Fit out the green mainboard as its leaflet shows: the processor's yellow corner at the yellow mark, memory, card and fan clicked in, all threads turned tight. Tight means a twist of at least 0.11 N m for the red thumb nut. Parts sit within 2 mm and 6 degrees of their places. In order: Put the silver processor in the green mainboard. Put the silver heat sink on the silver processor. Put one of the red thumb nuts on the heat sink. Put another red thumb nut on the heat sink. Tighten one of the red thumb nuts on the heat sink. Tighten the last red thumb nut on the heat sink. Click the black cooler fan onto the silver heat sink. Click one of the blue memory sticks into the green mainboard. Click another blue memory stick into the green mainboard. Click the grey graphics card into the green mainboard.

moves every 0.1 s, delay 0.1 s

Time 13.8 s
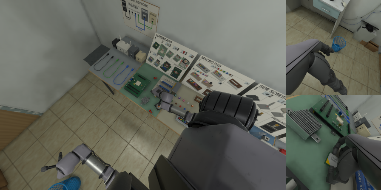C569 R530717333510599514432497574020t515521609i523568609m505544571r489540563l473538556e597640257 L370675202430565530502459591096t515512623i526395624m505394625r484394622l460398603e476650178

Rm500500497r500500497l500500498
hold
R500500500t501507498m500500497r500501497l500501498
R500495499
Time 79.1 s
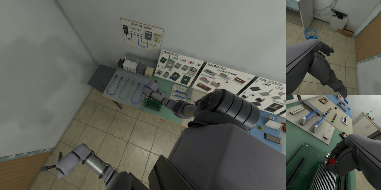C568 R544729333500600499589500454017t514530624i522562625m505562625r488542556l472540551e562650282 L370676206430565531503459591096t515512623i526395624m505394625r484394622l460398603e476651180

R500500500500487500500t500501499i500502500m500501500
R500500500500478500500t500497499i500505500m500505500
R500500500500470500500t501495499m500506500r500499504l500499504
R499501499500460500500t501495500r500499505l501498505
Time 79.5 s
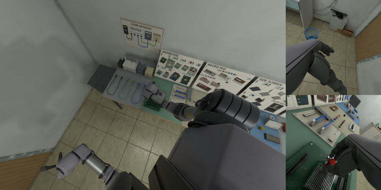C568 R544729333500600499597500477022t514529624i522566625m505566625r488542556l472540551e562650278 L370676206430565531503459591096t515512623i526395624m505394625r484394622l460398603e476651180

R499500499501452501500t501498501m500501500r500499505l501498505
R500500499501449501500t500500501m500499500r500499505l500499505
R500500499501449500500r500499505
R500500500501448500500
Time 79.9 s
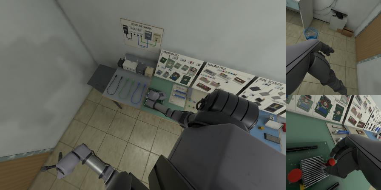C568 R544729333500600499584500554027t515526624i522568625m505568625r489540564l473537559e572650261 L370676206430565531503459591096t515512623i526395624m505394625r484394622l460398603e476651181

R500500499501448501500
R500500499500449501500
R500500499500449501500
R500500500500448502500
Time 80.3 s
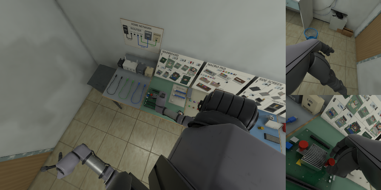C568 R544729332501600499523501597027t515526625i522568625m505568625r489540566l473537559e588645255 L370676206430565531503459591096t515512623i526395624m505394625r484394622l460398603e476651181

R501500500500449502500
R501499500500452502500
R500499500500457502500
R500499500500461502500
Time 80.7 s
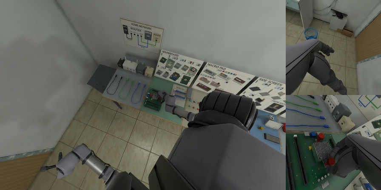C568 R544729332501600499460501592027t515526625i522568625m505568625r489540566l473537559e600640258 L370676206430565531503459591096t515512623i526395624m505394625r484394622l460398603e476651180

R500500501500464501500
R501500501500466500500
R501500500500465500500
R501499500500463500500
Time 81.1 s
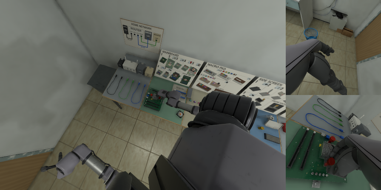C568 R544729332500600500415500553027t515526625i522568625m505568625r489540566l473537559e609634270 L370676206430565531503459591096t515512623i526395624m505394625r484394622l460398603e476651180

R500499500499463500500
R499499500499460500500
R499499500499456501500
R500499501499452501500
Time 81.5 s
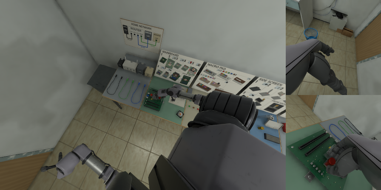C568 R544729332500600501400500496027t515526625i522568625m505568625r489540566l473537559e609630287 L370676206430565531503459591096t515512623i526395624m505394625r484394622l460398603e476651180

R500499501499450500500
R500499501499449500500
R500500501499448500500
R501500501499447499500
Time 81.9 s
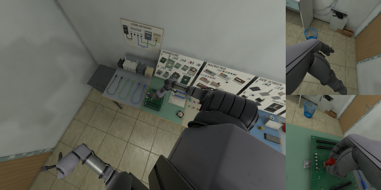C568 R544729332499600501423499436027t515526625i522568625m505568625r489540566l473537559e600633295 L370676206430565531503459591096t515512623i526395624m505394625r484394622l460398603e476651181

R500500500499447498500
R500500500500447498500
R500500500500448499500
R500500500500447498500
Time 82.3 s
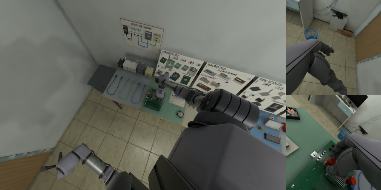C568 R544729338498600500502500400027t515526625i522568625m505568625r489540566l473537559e577642304 L373677208429565529501459591096t515512623i526395624m505394625r484394622l460398603e480651185

R500500501500448498500
R500499500500458498500
R500499500500477498500
hold
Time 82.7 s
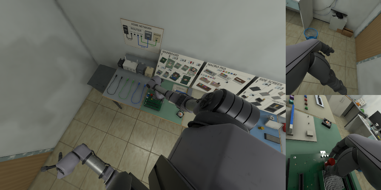C568 R544729338498600499555500417027t515526625i522568625m505568625r489540566l473537559e567646299 L373677208429565529501460591096t515512623i526395624m505394625r484394622l460398603e480651185

hold
R501500500501500499500
hold
hold
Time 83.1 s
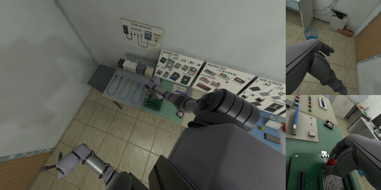C568 R544729333500600500555500417027t515526625i522568625m505568625r489540566l473537559e565647291 L370676206430565531503459591096t515512623i526395624m505394625r484394622l460398603e476651180

R500501500500501500500t500504500i500497500m500497500
R500501499501502499500t500505500i500495500m500496500
R500501499501502499500t500505500m500496500
R500500499500503500500t500505500i500495500m500495500
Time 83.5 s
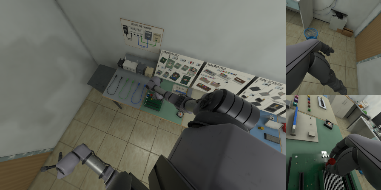C568 R544729332500600500554500416020t515530625i522564625m505565625r489540566l473537559e565647291 L370676206430565531503459591096t515512623i526395624m505394625r484394622l460398603e476651180

R500500500500507500500t500500499i500495500m500495500
R500500500500513500500t500501499i500499500m500498500
R500500500500522500500t502515496i500494498m500495498r500500499l500500499
R500500501500530501500t503529489i499489495m500490494r500500497l500500498
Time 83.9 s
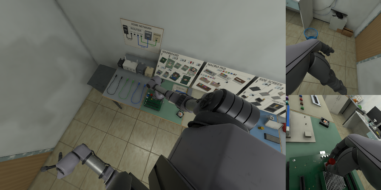C568 R544729332501600500536500407016t515531624i522561625m505561625r489540566l473537559e568645293 L370676206430565531503459591096t515512623i526395624m505394625r484394622l460398603e476651180

R501500500500540501500t505537483i499483493m500485492l500500497
R501500499500548500500t505534484r500500497
R501499499500552500500t505534484i499482493m500484492r500500497l500500498
R500499499500551501500l500500498
